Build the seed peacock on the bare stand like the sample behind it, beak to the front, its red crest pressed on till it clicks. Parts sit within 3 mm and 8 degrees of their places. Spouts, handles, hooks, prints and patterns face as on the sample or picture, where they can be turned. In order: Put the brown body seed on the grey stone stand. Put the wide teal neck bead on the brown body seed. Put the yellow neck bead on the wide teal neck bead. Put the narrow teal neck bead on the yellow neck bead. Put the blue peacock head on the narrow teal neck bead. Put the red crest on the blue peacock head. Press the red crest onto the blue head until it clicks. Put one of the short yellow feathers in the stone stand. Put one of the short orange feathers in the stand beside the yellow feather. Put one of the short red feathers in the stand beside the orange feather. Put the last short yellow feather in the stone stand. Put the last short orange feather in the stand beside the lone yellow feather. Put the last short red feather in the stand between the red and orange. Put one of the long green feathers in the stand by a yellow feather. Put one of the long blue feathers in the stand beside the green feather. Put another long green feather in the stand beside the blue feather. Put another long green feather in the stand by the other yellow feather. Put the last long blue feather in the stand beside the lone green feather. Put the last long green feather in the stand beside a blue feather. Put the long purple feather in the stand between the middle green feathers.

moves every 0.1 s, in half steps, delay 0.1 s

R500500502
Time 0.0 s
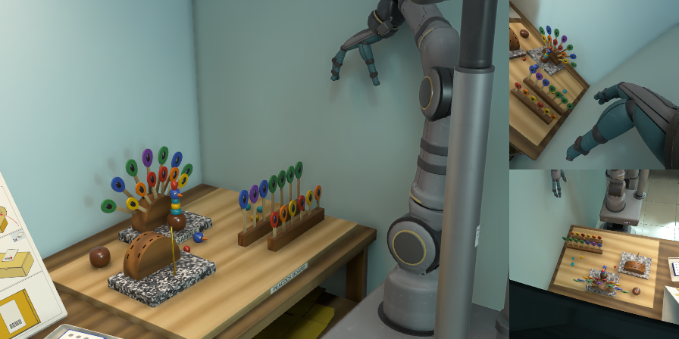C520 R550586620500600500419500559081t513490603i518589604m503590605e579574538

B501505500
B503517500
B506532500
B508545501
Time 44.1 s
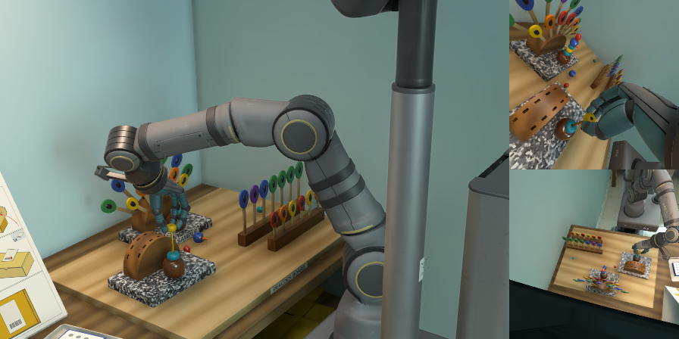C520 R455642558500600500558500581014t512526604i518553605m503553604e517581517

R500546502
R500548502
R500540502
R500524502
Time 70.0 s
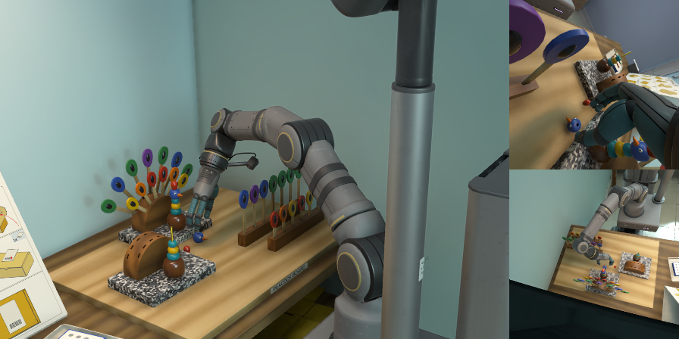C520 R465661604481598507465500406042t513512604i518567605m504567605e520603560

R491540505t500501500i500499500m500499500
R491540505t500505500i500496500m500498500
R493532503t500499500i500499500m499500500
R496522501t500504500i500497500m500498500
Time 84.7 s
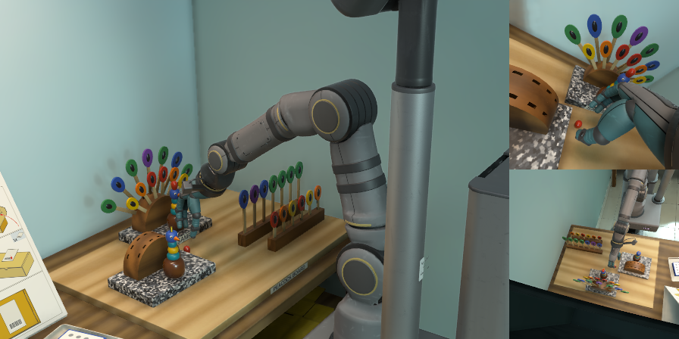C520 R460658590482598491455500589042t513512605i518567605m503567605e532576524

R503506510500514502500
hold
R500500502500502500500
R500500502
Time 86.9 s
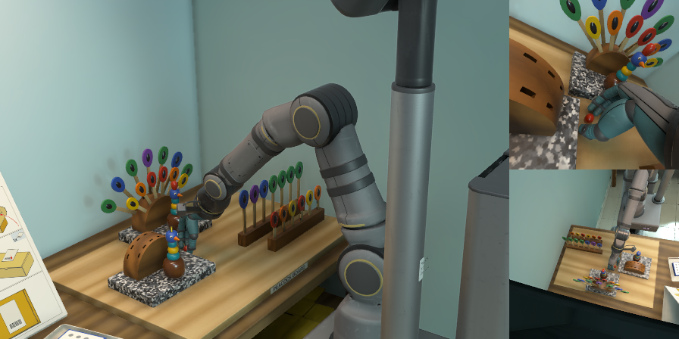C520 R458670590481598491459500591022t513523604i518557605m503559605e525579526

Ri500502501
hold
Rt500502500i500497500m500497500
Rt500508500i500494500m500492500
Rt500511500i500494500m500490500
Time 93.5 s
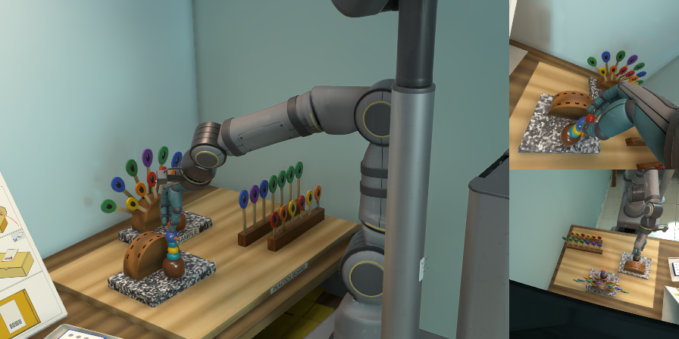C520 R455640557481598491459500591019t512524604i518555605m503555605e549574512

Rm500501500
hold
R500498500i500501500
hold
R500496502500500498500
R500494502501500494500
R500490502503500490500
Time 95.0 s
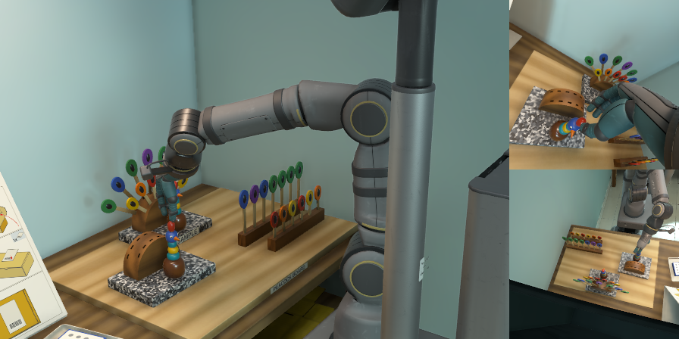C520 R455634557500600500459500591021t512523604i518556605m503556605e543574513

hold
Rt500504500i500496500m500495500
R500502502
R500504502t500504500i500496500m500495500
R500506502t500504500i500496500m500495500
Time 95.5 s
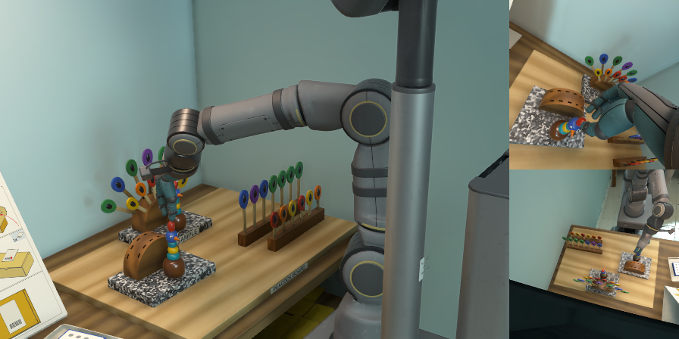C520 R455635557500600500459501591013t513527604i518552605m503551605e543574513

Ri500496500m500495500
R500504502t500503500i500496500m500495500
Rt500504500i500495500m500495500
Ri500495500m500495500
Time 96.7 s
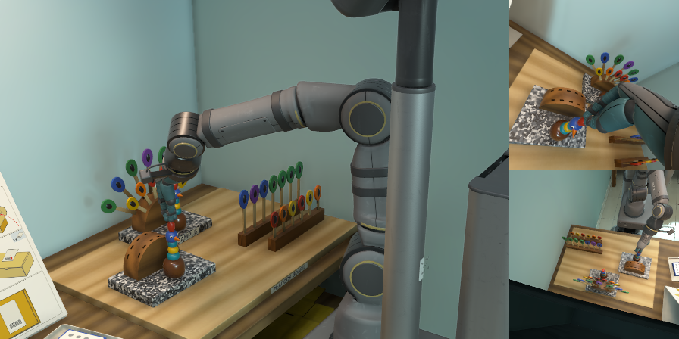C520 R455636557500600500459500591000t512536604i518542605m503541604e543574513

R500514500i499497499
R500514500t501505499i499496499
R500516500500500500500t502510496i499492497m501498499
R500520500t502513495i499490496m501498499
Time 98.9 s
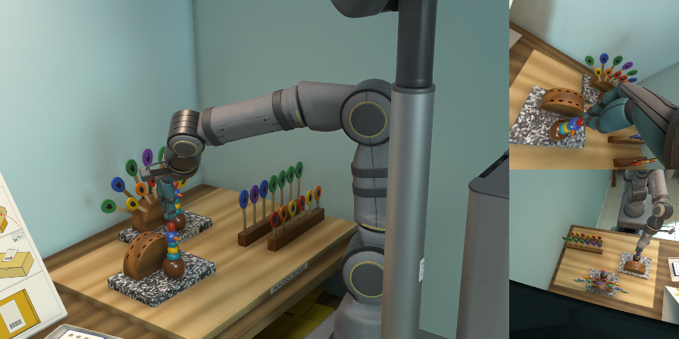C520 R455634557500600500459500591000t512534604i518540605m504540604e543574513

Rt502511496i499495498m500498499
Rt502512496i499493497
Rt502512496i499491497m500497499
Rt502512495
R502496502t501502498i500500499m500505500
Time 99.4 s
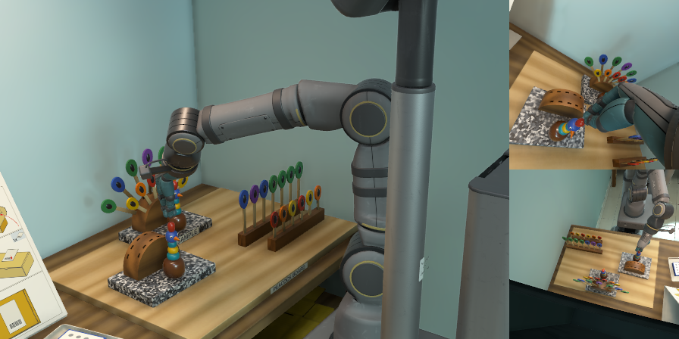C520 R455634557500600500459500591000t512537604i518541605m503540605e543574513

R501490504t501485501i501518503m500520503
R502484512t501475500i501524501m500529502
R504482525500496502500t501475501i501526501m500520500
R513482548499492504500i500517499m500513499
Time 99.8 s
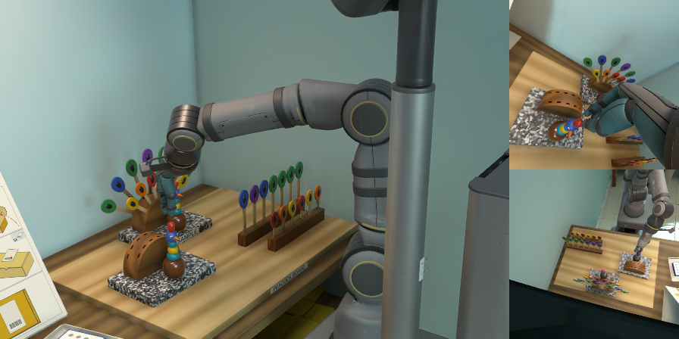C520 R456631559500600500458500591032t512517605i519560607m503564607e544574513

R522486572497486504500i499510498m500505499
R535494590497482506500t500498500i499503499
R548500600497478508500i499501499
R564502600495476507500
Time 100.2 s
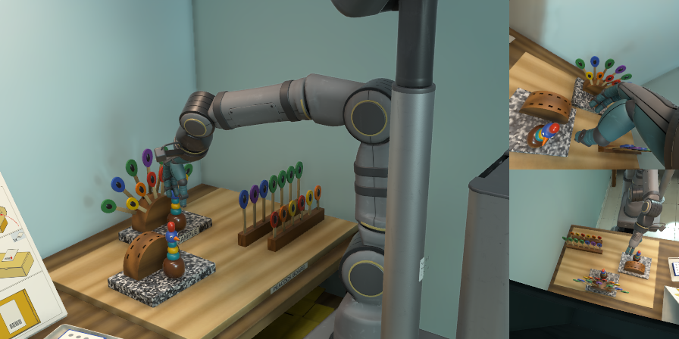C520 R460630571497600498450500587047t512510605i518569606m503569606e546574514

R577500594495474507500
R591500584495472507500
R599500573495472507500
R606502562495472505500
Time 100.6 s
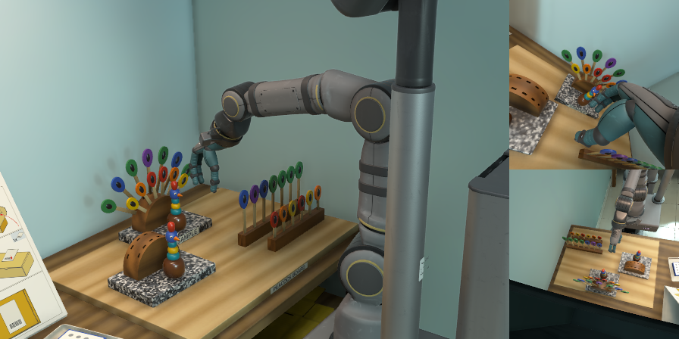C520 R478630589492599493435500576046t512510605i518569606m503569606e550574515

R609506554495472505500
R611512546495474505500
R609518546495476505500
R604530547495480503500
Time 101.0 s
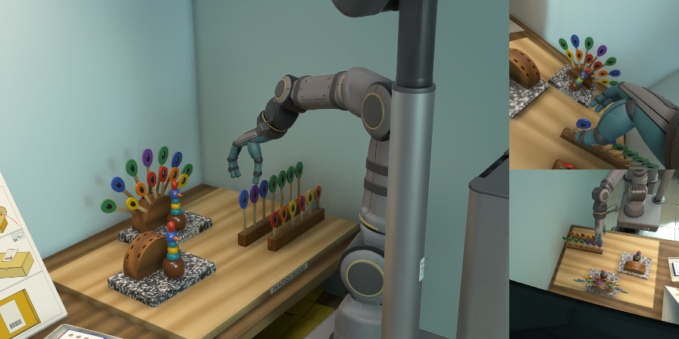C520 R496631597490599489425500566046t512510605i518569606m503569606e552574516

R596540552496484501500
R577548552
R560548549500496500500
R539540540e437516547
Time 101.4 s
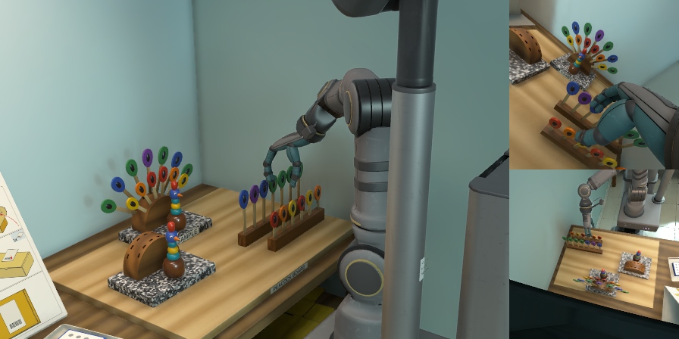C520 R514640607490598486419500559046t512510605i518569606m503569606e540575525

R524530530e454516536
R510516516
hold
hold
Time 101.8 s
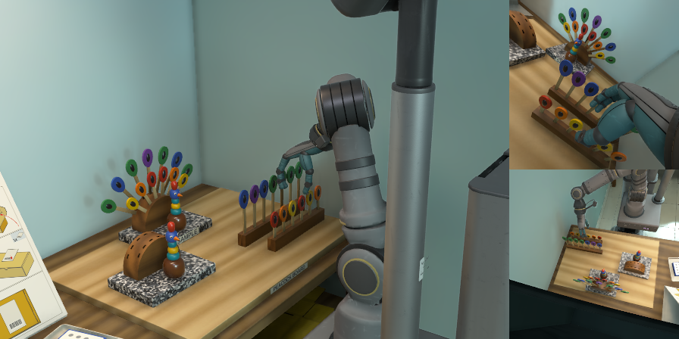C520 R517644610490598486419500559046t512510605i518569606m503569606e534577530

hold
hold
R498506500t500503500i500497500m500497500
R498514500t500509500i500492500m500491500
R496526499t500512500i500488500m500487500
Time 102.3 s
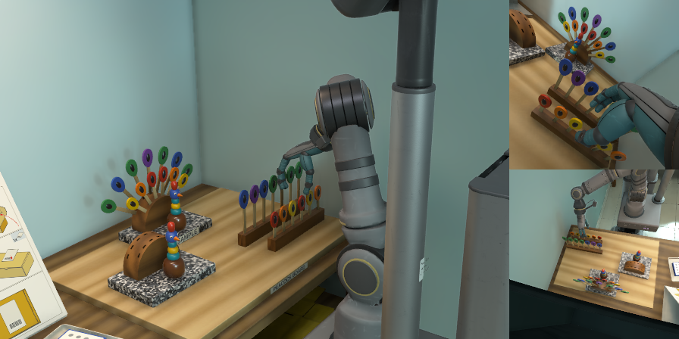C520 R517645610490599486419500559041t512512605i517566606m503566606e534577530

R494536497t500503500i500496500m500497500
R494542497t501506499i500496499m500498499
R495542495t500501500i500496500m500496500
R497534495t500504500i500495500m500495500
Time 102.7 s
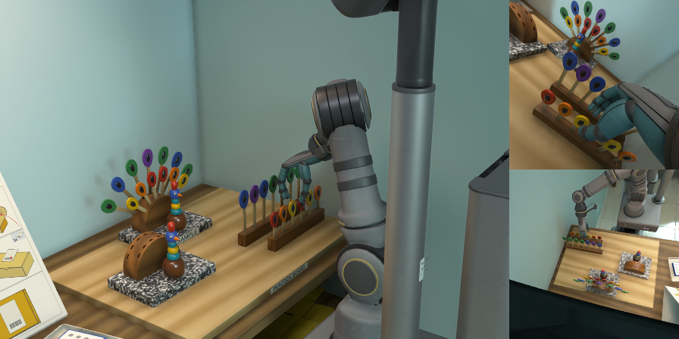C520 R516651610490598486419500559028t513519604i518559605m503560605e532578531

R496522497t500501500i500499500m500498500
R498512500t500505499i500497499m500498499
Rt500502500i500499500
Rt500502500i500497500
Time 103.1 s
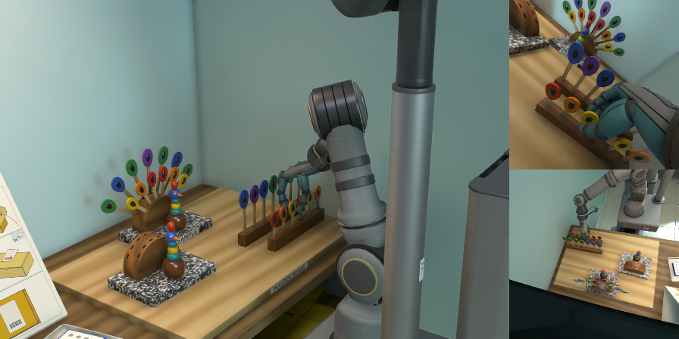C520 R516655609490598486419500559020t513523604i517555605m503556605e532579532

Rt500505499i500496499m500497499
Rt500500501i500501500m500500501
Rt500503500i501498500m500497500
Rt500503500i501497500m500496499
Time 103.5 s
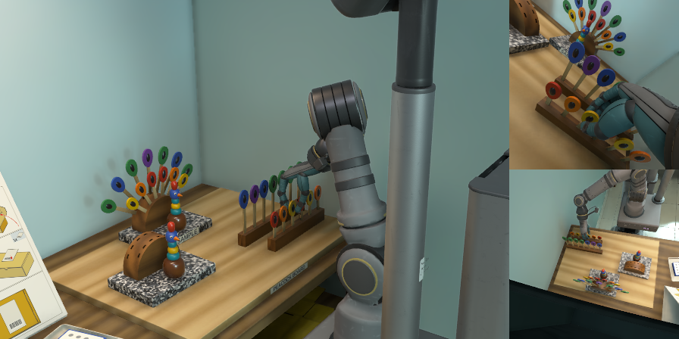C520 R516655609490598486419500559016t513525604i518553605m503554605e532579532

Rt500505500i501497500
Rt500505500i500496500m500496499
Rt500505500i500496499m500496499
Rt501506499i499496499
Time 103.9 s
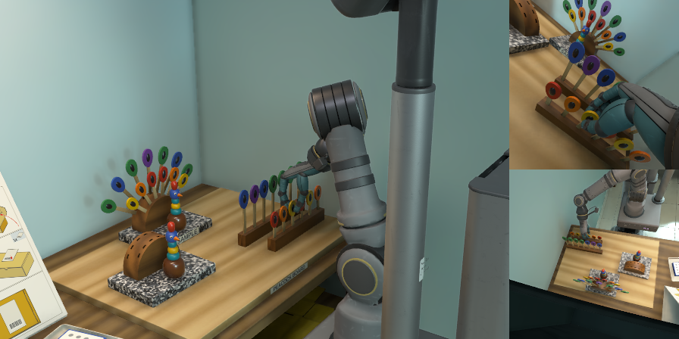C520 R516655609490598486419500559007t513530605i518549605m503549604e532579532

Rt501507499i499495499m500496499
Rt501508498i499495498m501496499
Rt500508498m501496498
Rt500509497i500495498m501495497
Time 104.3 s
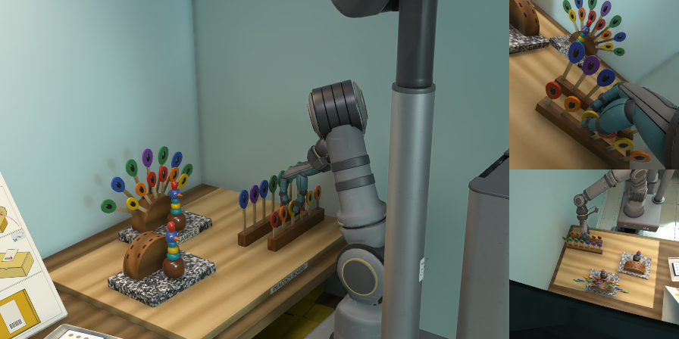C520 R516655609490598486419500559004t513531605i518547604m504547604e532579532

hold
Rt499510497
hold
hold
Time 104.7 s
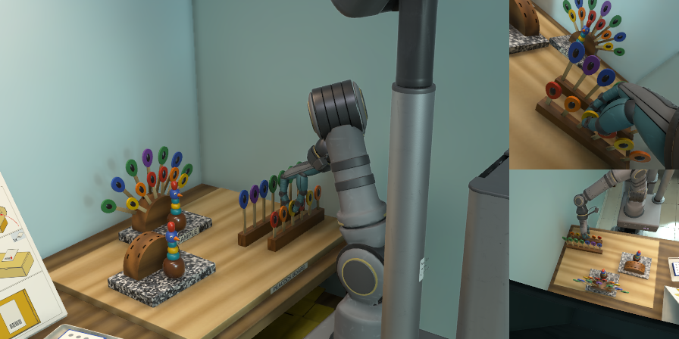C520 R516655609490598486419500559003t513531605i518547604m504547603e532579532

R500494500
R500486500
R500474500
R498464502
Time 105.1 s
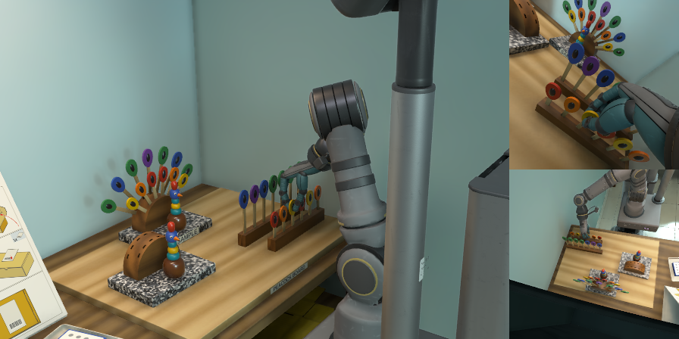C520 R516654609490599486419500559003t513531605i518547604m504547603e533578531

R498454502
R496444501502500500500
R490432503505500497500
R479424503509500493500
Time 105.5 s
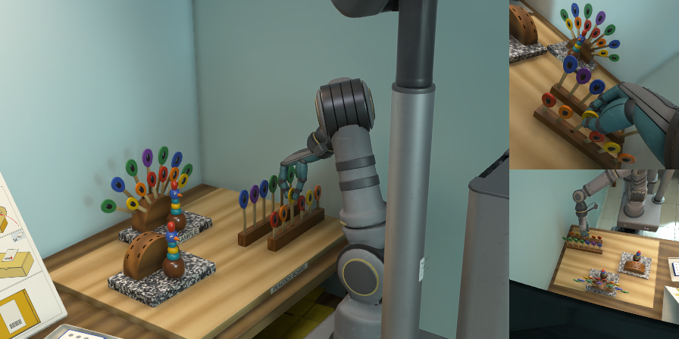C520 R516645609490599487419500559003t513531605i518547604m504547603e536576527

R464414499514500490500
R449408493518500486500
R434412478523502483500
R422420465525502483500
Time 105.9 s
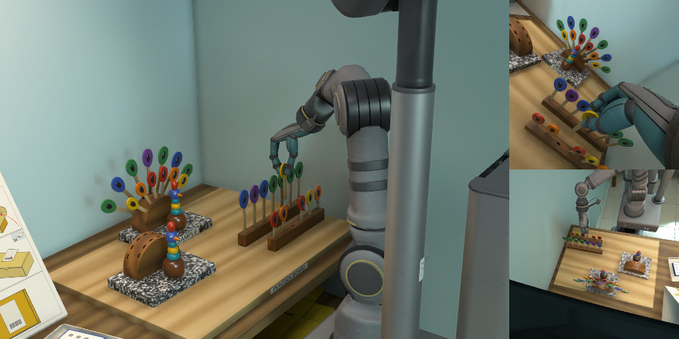C520 R509629609498600496419501559003t513531605i518547604m504547603e546574520

R414430449525502483500
R410442436525502483500
R408458426525502481500
R407472420525502481500
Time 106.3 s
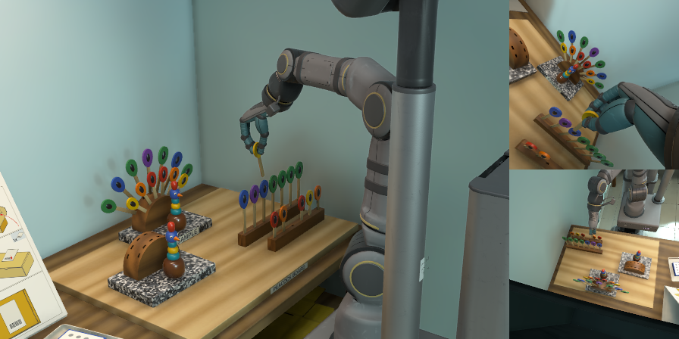C520 R493616600509599512420500560003t513531605i518547604m504547603e554574515

R405484418525502481500
R405494416525502483500
R407506414525502483500
R410514412525502483500
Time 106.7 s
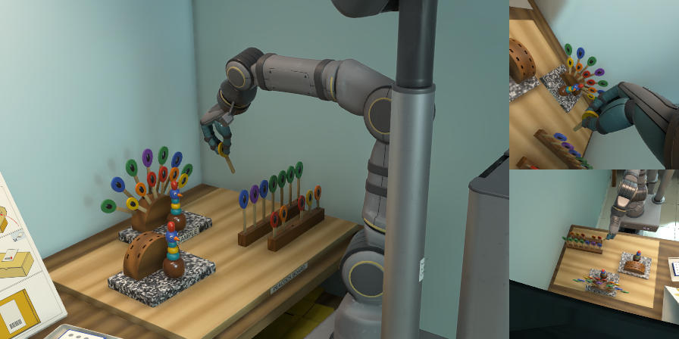C520 R476613585520594527421500561003t513531605i518547604m504547603e551574513

R410522412523502481500
R409526414523502481500
R409536418523502483500
R411542418522500485500
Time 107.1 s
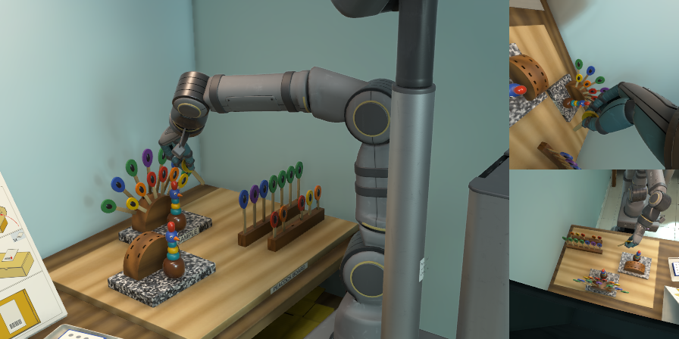C520 R459617569532586541421500562003t513531605i518547604m504547603e539574514

R414552423518500486500
R418558427514500490500
R419566434509500493500
R424572440
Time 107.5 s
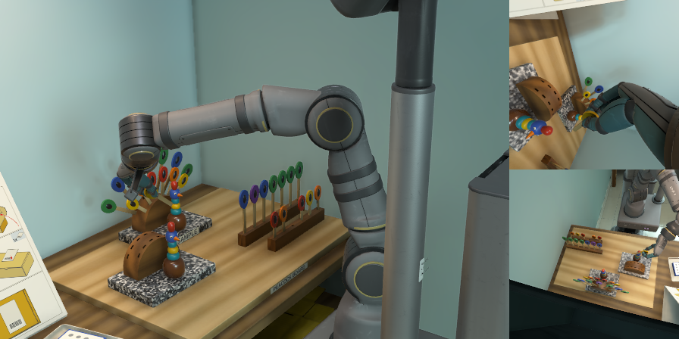C520 R443627555539578549422500562003t513531605i518547604m504547603e522578514

R432572452
R443568461500500500500
R459552474e452530485
R474536484
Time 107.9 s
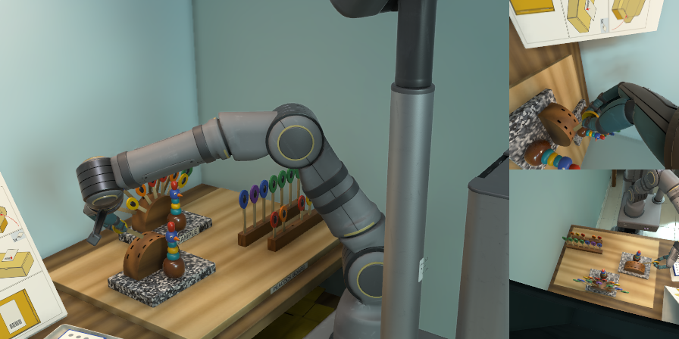C520 R430641545541576550422500562003t513531605i518547604m504547603e509585513

R489518494
hold
R500500502
hold
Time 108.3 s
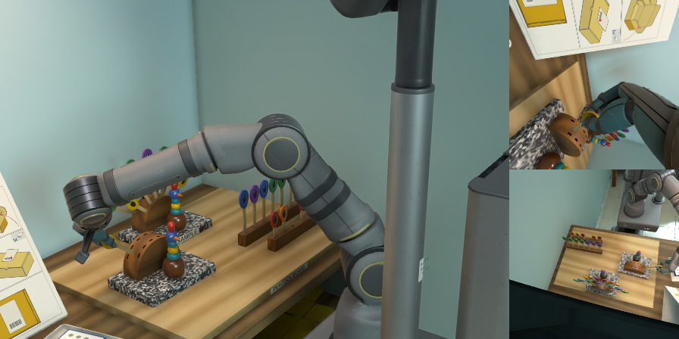C520 R428643544540576551422500562003t513531605i518547604m504547603e507587512

hold
hold
hold
R501498504
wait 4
R504500501498502502500
R508502499498504502500
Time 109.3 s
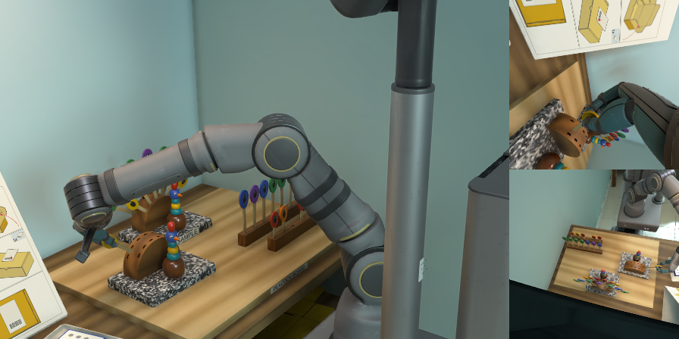C520 R428643545540577550422500562003t513531605i518547604m504547603e508586512

R510504499496504501500
R508504501496504501500
R506504503
R505502505
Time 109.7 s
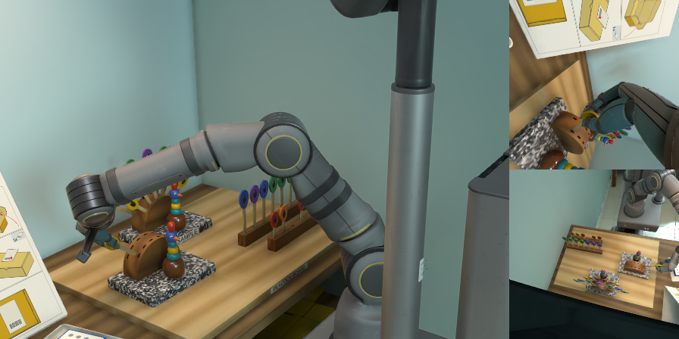C520 R430644544540578548423501564003t513531605i518547604m504547603e508586512

R503502505
R503502507
R503502507
R503502507
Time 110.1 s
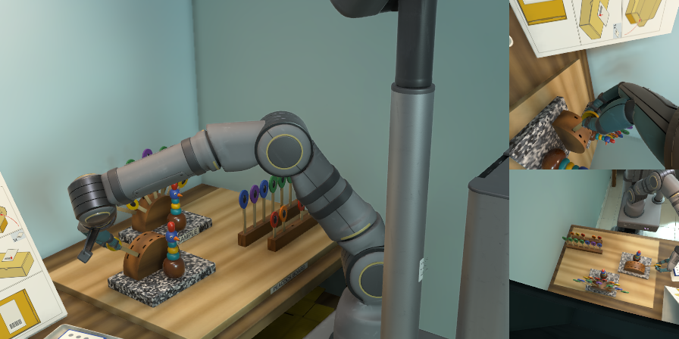C520 R430644545541578547424501564003t513531605i518547604m504547603e509586512

R503502505
R501502504
R501502506
R503502507
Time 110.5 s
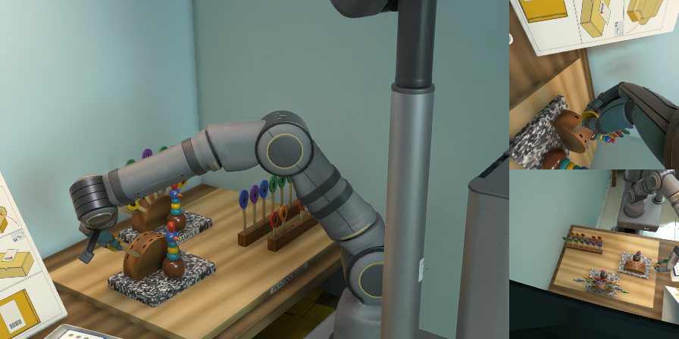C520 R430645545541578547424501564003t513531605i518547604m504547603e509586512

R505504507
R507506507
R507508509
R505506511
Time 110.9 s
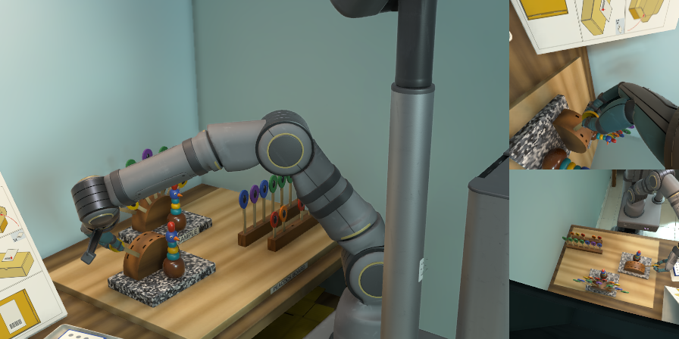C520 R431646546541578547424501564003t513531605i518547604m504547603e509585513

R505506511
R505508511
R507508509
R505506509
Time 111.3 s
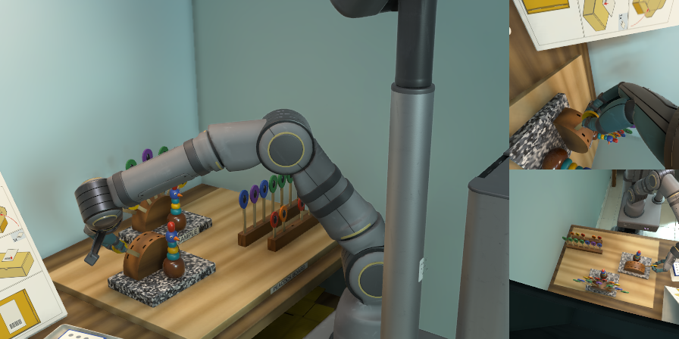C520 R432648548541578547424501565003t513531605i518547604m504547603e510585513

hold
hold
R502500502
hold
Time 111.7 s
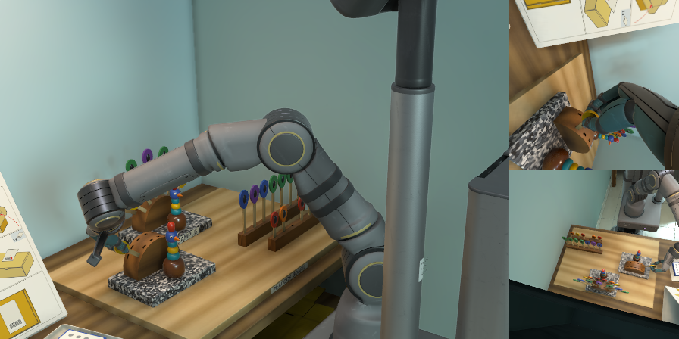C520 R433648549541578547424501564003t513531605i518547604m504547603e510585513

hold
Rt500504499i500497499m500497499
Rt500501500i500499500m500499500
R500498500t500499500i500501500m500501500
Rt500499500i500502500m500502500
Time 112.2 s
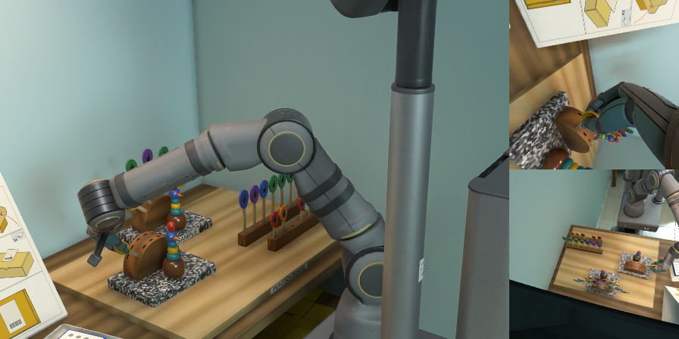C520 R433648549541578547424501565005t513530605i519548605m504547603e510585513

Rt500498500i500503500m500503500
Rt500498500i500503500m500503500
Rt500491499i500509500m500509501
Rt500486499i500514500m500515501
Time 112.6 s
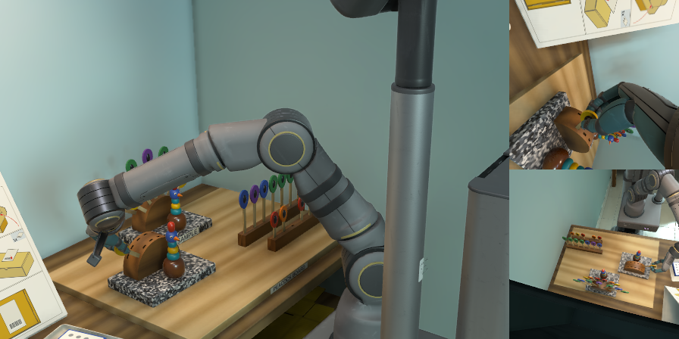C520 R433648548541578547424501564012t513527605i519552605m504552603e510585513

Rt500483500i499518501m500516502
Rt500487500i499512501m500513501
Rm500506501
hold
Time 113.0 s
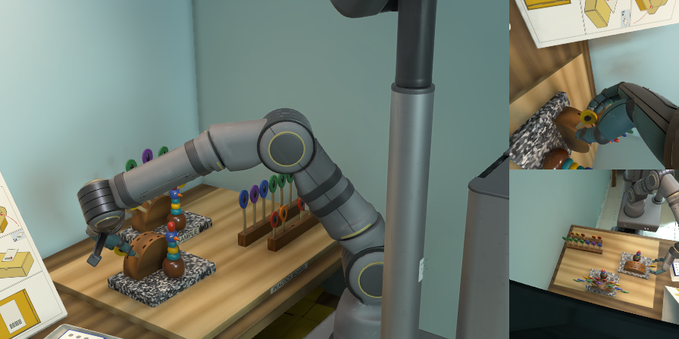C520 R433648548541578547424501564045t513511605i518568606m504568605e510585513

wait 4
R500498502
hold
R498496500
R496492497
R493486493
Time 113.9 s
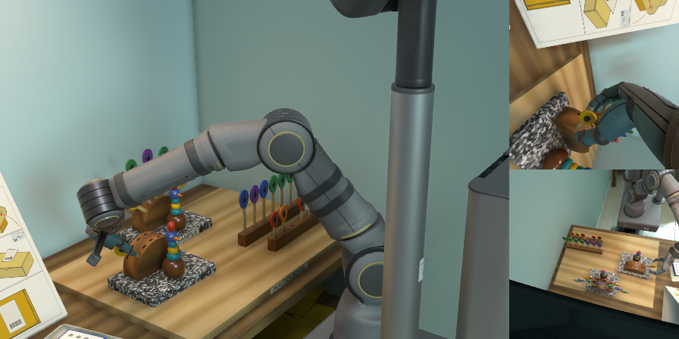C520 R432648548541578547424501565046t513510605i518568606m504568605e510585513

R490476488
R490468488500500502500
R495460495497500504500
R508458513493498507500
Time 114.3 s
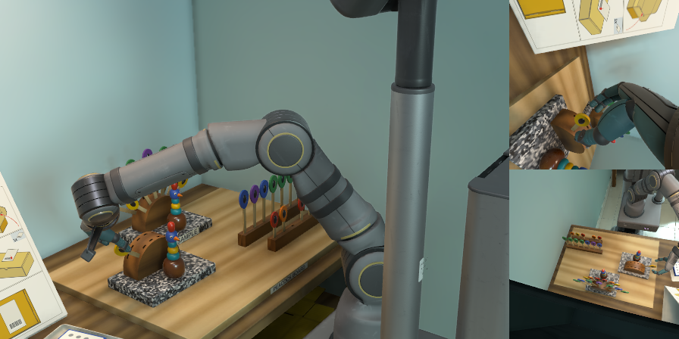C520 R430642546540579547423500564046t513510605i518568606m504568605e510585513

R529458539488498510500
R549460564484498514500
R567462582480498515500
R580464592477498517500
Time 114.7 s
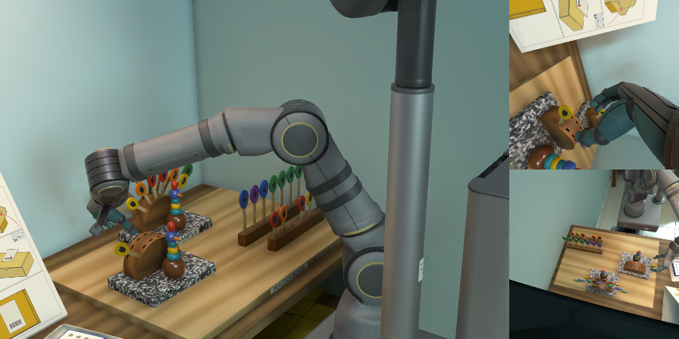C520 R438635555533586540423500563046t513510605i518568606m504568605e521579515

R588466593475496519500
R592470590475496519500
R595474586475496519500
R597478583475498519500
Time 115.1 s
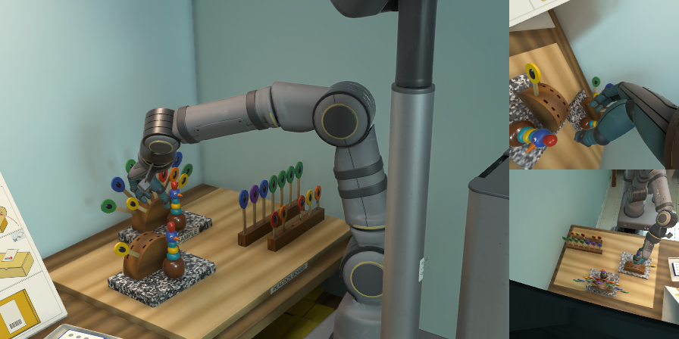C520 R454630571521594527421500561046t513510605i518568606m504568605e539574515

R601480581475498519500
R602482579475498517500
R604486578475496517500
R604492576477496517500
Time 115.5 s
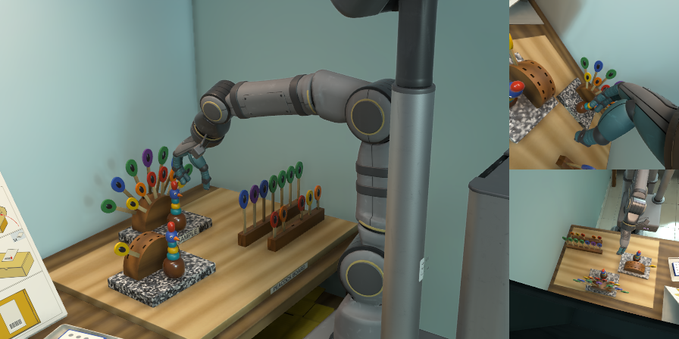C520 R473627585509599511420500560046t513510605i518568606m504568605e549574514

R607496574482496516500
R607500572484498510500
R605504570489498506500
R603510569
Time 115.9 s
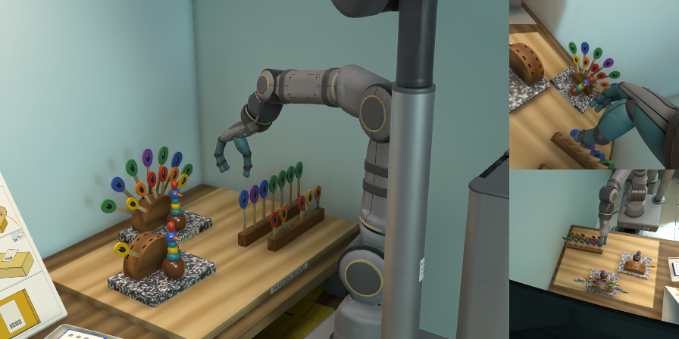C520 R493627598501600501419500559046t513510605i518568606m504568605e551574515

R603516569
R601522571500500500500
R599528573
R594536574
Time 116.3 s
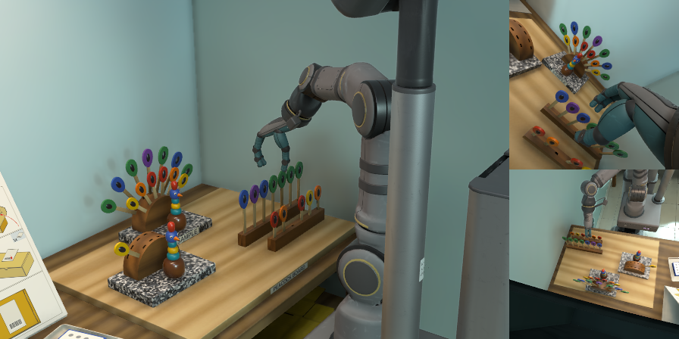C520 R512630611499600500419500559046t513510605i518568606m504568605e545574521

R588544577
R578550578
R564550572
R546546559
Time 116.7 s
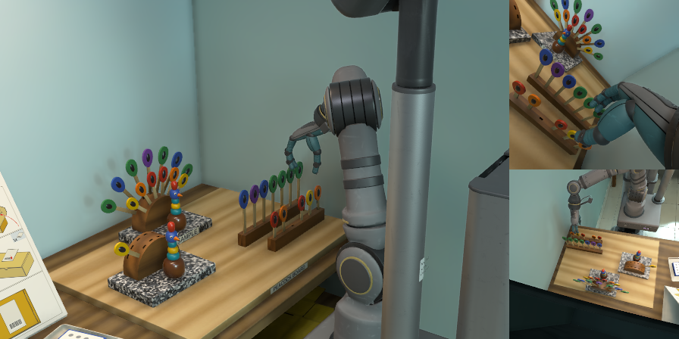C520 R527639624500600500419500558046t513510605i518568606m504568605e535579536

R530534543
R516522527
R506510513
hold
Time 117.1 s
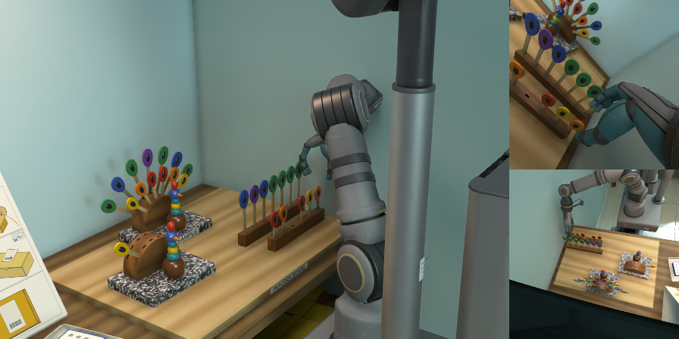C520 R532644630500600500419500558046t513510605i518568606m504568605e534583544

hold
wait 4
R498498498
hold
hold
